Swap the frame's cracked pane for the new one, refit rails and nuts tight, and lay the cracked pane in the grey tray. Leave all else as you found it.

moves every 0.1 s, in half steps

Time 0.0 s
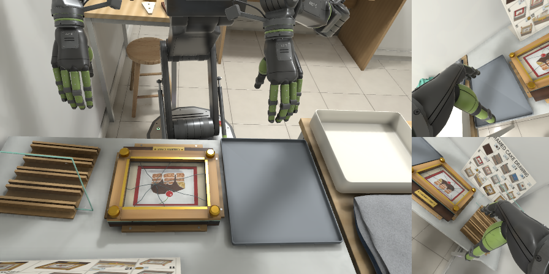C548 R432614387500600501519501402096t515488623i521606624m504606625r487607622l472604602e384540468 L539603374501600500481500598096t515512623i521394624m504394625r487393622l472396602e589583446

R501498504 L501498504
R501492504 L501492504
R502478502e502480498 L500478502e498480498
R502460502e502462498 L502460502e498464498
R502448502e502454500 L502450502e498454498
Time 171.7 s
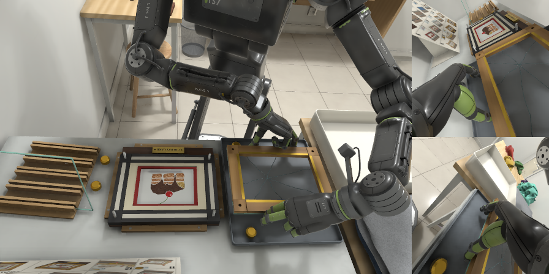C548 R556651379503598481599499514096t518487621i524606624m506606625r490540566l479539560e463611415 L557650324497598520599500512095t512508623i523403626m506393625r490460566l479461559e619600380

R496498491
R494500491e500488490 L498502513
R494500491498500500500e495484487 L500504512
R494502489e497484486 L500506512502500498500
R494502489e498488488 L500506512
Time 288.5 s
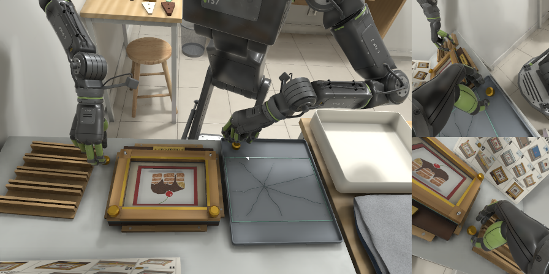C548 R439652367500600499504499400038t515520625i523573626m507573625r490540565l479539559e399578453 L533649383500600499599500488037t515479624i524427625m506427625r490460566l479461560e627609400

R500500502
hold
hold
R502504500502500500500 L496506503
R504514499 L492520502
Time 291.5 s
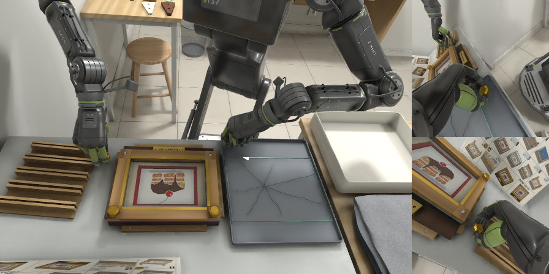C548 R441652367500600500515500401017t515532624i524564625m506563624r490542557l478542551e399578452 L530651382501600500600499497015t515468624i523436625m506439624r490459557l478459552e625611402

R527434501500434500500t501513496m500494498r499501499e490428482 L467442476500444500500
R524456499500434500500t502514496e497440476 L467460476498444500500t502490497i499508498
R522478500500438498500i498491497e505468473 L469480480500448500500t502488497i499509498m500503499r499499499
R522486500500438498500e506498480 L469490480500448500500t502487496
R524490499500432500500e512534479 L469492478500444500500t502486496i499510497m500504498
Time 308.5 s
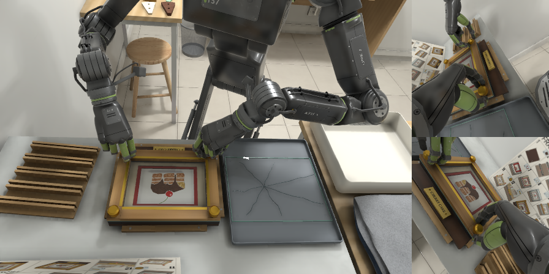C548 R455647366499600500557501418028t514525624i523568625m507569625r491540564l479539557e420614457 L512647368501600501597499524028t514472624i524429626m506430625r490460560l479461555e608613384

R500498498500386498500t501504501i500497501m500495500r500500503l500500503 L498500500500386500500t501496500i499508499m500507500r500500506l500500505
R500498500500384498500i500497501m500495500l500500502 L498500500498384500500t501497500m500509500
R502498502499398496500t500504500i500496500m500494500 L500500502498396500500i500507499m500504500
R502498502500444498500t500501500i500499500m500499500 L501498504498442500500t500502500i500501500m500501500
R502498502500500500500t501506498i500497499m500498499r500500499l500500499 L501498504500498498500t501494498i500502499m500501499r500500499
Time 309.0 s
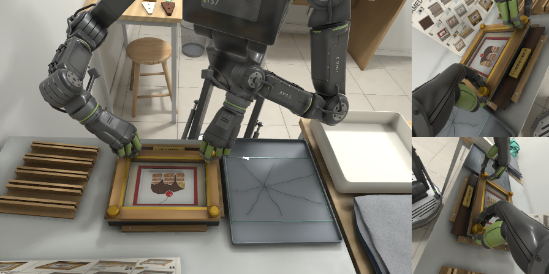C548 R454648366500600500598500481021t515528625i523565626m507563626r491540566l479539560e419606440 L511647368499600500552500585020t515471624i524435625m506436625r490460566l478461559e595628400

R500498502500560502500t501512497i500495499m499496498r500500497l500500497 L502500502500558498500t502487496i499505498m500505498r500500497l501500497
R500498502500600502500t501509498i500496499m499497499l501500497e492532573 L502498502498600500500t502484495i499508497m500507497
R505498503500612500500m500497499r500500497e513546575 L502496502498614502500t501486496i499508498r500500497
R505498503500612500500t503509497i499496498m500496498r500500497l501501497e534556561 L502496502500612502500i499509498r500500497l500500498e539430429
R502498502498614500500t503511497i499495498m500495498 L502494502502612502500r500500497l500500498
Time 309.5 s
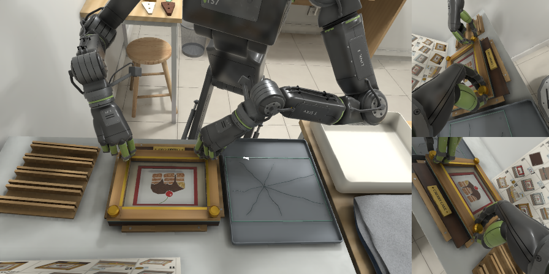C548 R454648366500600501544501410017t514530624i524563625m506562625r491540562l479540555e421615456 L511647367501600500599499510016t516467623i524435625m506437624r491460561l479461556e608614385

R502496502498614500500t504514496i499494499m500494498r499500497l500500498e563556520 L502494502500612502500t500488497r500500497l500499498e480456439
R504494501498616500500t504515495i499493498r499500497l500500498 L502494502500616502500r500500497l501499498
R504494501498610502500t503511497i499495499m500496498r500500498 L502494502500610502500t500491497i499507498m500505498l500500499
R504494501498568502500t501504499i500498499m500498499r500500501l501500500 L502492502500568502500t501497499i500502499m500502499r500500501l500501500
R504494501498514502500t500499500i500501500m500501500l501500501 L503494504502514500500t501501500i500499500m500499500l500501501
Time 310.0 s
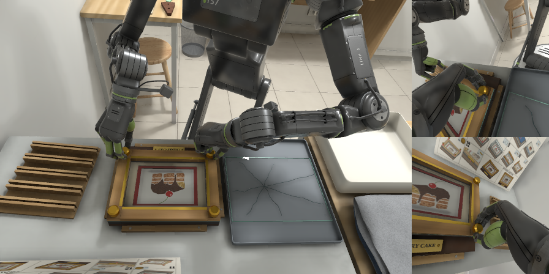C548 R454647366500600500464500407018t514530624i524563625m506562625r490540560l479540554e439627457 L511647367500600500575500434018t515468623i524434625m507435625r491460559l479461554e598606372

R502496502500452500500t500497500i500504500m500503500r500500502 L503494506500454500500t501503500i500497500m500497500
R502496502500406500500t500496500i500505500m500505500l500500501 L503496506500408500500t501504500i500496500m500496500l500500501e555516542
R500496502500390500500i500503500 L503498506502388500500e546540566
R498496500500388498500 L501500504500388500500e523554573
R496498499500388498500t501498500i500501500m500502500r500500502l500500502 L498500502500388500500m500501499
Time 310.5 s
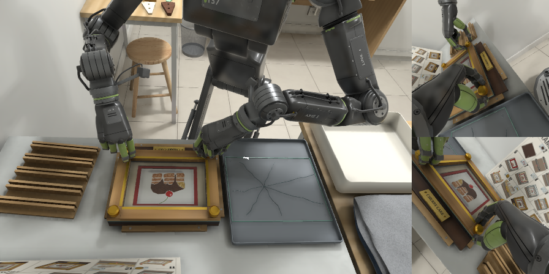C548 R455647366499600500541501409026t513526624i524568625m506567625r490540561l479540555e422617457 L512647368500600500600500506026t515472624i525430625m507431625r491460560l478461555e608613384

R498498498500388498500t502503500i500498500m500497500r500501505l500499505e475458448 L498500500500388500500t500499501i499504500m500504500r499499506l500500505
R500498500500386498500t501504500i500496500 L498500500500386500500t499498501i499505500m500504500
R502498502499388496500m500496500 L498500502500386500500t500497501i499505500m500504501
R500496502500424498500t500499500i500496500m500496500 L501500504500422498500t500496500i500506500m500505500r500500501
R502496500500476498500t501500500i500501500m500501500 L501498504498474498500t500498500i500501500m500501500
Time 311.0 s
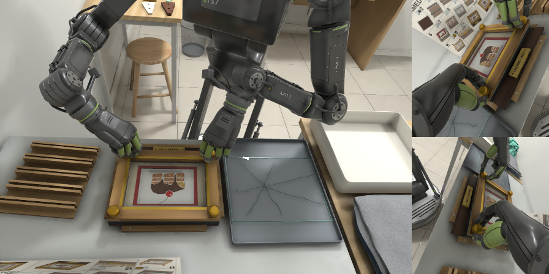C548 R454647366500600500598500482021t515528624i524564625m506563625r490541566l479539560e420607441 L511647368499600501551500586019t515470625i524436626m507436626r490460566l478461560e594629401

R502500502500538500500t501505499i499499500m500499500r500500499l500500499 L502500502498536498500t501492497i499503498m499502498r500500499l501500498
R501500504500588502500t501513497i499495498m500496498r500500497l501500497 L502500502500588498500t502485495i499506498m499505497r500500497
R501498504500610502500t501517495i499492498m499493497 L502498502500612500500t502483494i499508497m500506497l501500497
R502498502500614500500r500500497l501501497e511538567 L502496502500616502500t501485495i499509497r500500497
R502496502498612500500t503515496m500493498r499500497l501500497 L500494502500612502500i499510497m500506498r500500497l501500497e521438431
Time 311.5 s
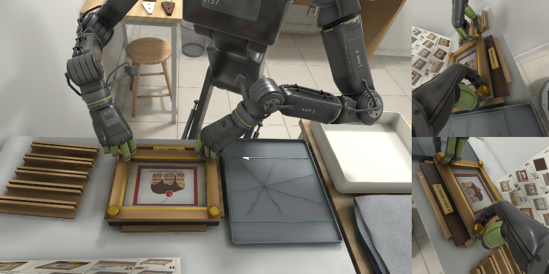C548 R454648366500600501560501420017t514531623i524563625m506563624r491540563l479539557e420613455 L512647367501600500596499529016t515467623i524435625m506437624r490460563l479461557e607616387

R504496501498614502500i499493498l500500498 L500494502500612502500t501487496r500500497
R504496501498614502500t504515496r500500497l500500498e570556505 L502494502500614502500r500500497l500500498e464466440
R502496502498616500500l500500498 L502492502500616502500r500499497l500500498
R502494502498588500500r500501497l500501498 L503492504502588502500
R502494502498542502500 L503492504502542502500r500499498l500499498
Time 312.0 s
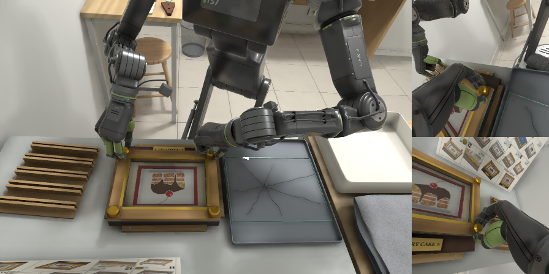C548 R454647366501600500464500407017t515530624i524562625m507562625r490541558l479540553e436626457 L511647367500600500575500434016t514467624i524435625m506436625r490459558l479460553e598608373

hold
Rr500501498l500501499
Rr500501499 Lt502488496r500499499l500499499
Rt501507498i499497499m500497499 Lt501494498i499504499m500503499
R502496502500496500500t500499500i500501500m500501500r500499501l500499501 L503494504500498500500t501500500i500499500m500499500r500500501l500500501
R502496502500466500500t500498500i500502500m500502500 L503494504500466498500t500502500i500497500m500498500r500501501l500501501
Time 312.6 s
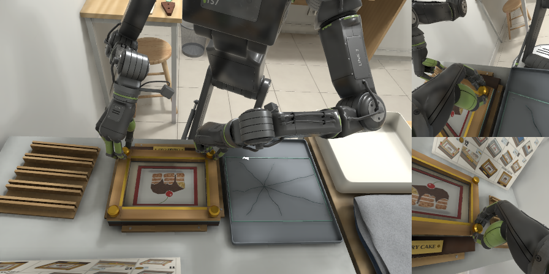C548 R454647366500600500463500407019t515530624i524564625m507563625r490542557l478541552e437627456 L511647367499600500574501433018t514468624i524434625m506435625r490458557l478459552e597607372

R502496500500420500500t500496500i500504500m500504500 L503494504500420498500t500504500i500496500m500496500
R500496502500392500500t500495500i500505500m500506500r500500502l501500502 L503496504500394500500t500504500i500496500m500496500e557520552
R498498502500386498500m500505500r500498503l500500503 L501500504500388502500i500499500e535548573
R498498500502388498500r500499505l500499503 L499500504500388500500m500499499e506564580
R498500500502388498500r500500504l500500502e469456455 L498500502500386500500t501502500m500500499r500500501l501500501
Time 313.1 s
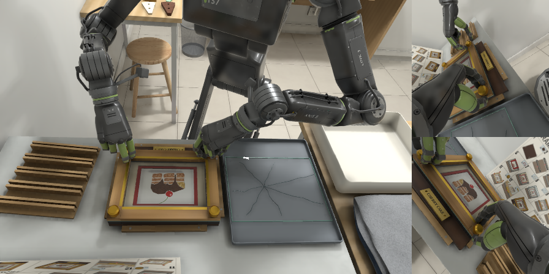C548 R455647366499600500542501409030t514524624i524569625m507570625r490540560l478540555e420614456 L512647368500600500600500507027t514472624i524430625m506430625r490459558l478460553e607616387

R498498500499388496500t501505500i500496500m500495500r500501505l501499504 L498500500500386500500t501497501i500505500m500505500r500501508l501501507
R500500502499386496500 L498502500500384500500t501497501m500509501
R502498500498406498500i500496500m500495500 L500500502500404500500i500505500m500504500
R502496500498452498500t500503500i500496500m500495500l500500501 L501498504500452498500i500505500m500504500
R502498502500512500500t500498500i500496500 L501498504498512498500t501494498i499502499m500502499
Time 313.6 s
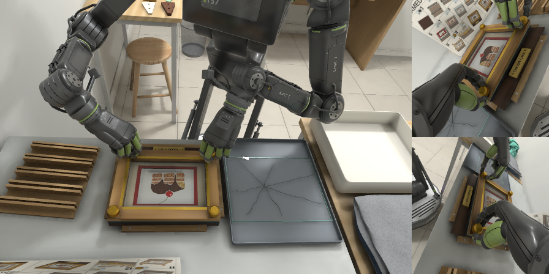C548 R454648366500600499598500481021t515528624i524565625m507565625r490540566l479539559e420606440 L511647368499600501552500586020t514471625i524435625m506436625r490460566l479461559e593630404

R501500504502570502500t500503499i499500499m500499499 L500500502498570498500t502489497i499503499m500504499r500499498l500500498
R501500504500604502500t501510497i499498499m499498498r500500498l500501498 L502498502500604500500t502489497i499503499m500504498r500500497
R502498502498612502500t502516496i499495498m499494497r500500497l501500497e516548572 L502496502500612500500t500488497i499506499m500505498l501500497
R502496502500612500500i499493498m499492497l501501497e541560555 L502496502500612502500i499508498m500506498r500500497
R500496502500614500500t501514496m500491497r500500497l501501498 L502496502500612502500t500488496i499509497m500507497r500500497l501499498e506444429
